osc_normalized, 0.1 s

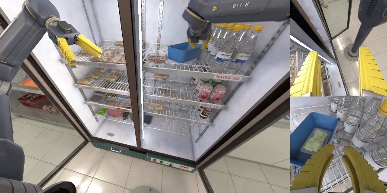R 773 -188 336, 69 -41 -60, -52 -86 0, 24. L 470 325 326, -23 -73 -64, -96 30 0, 100. Camera 103 15 475, 75 13 -65, 18 -98 0

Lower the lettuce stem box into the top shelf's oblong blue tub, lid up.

[0.001, -0.001, -0.082, 0.000, 0.000, 0.000, 0.71, 0.000, 0.000, 0.000, 0.000, 0.000, 0.000, -0.80]
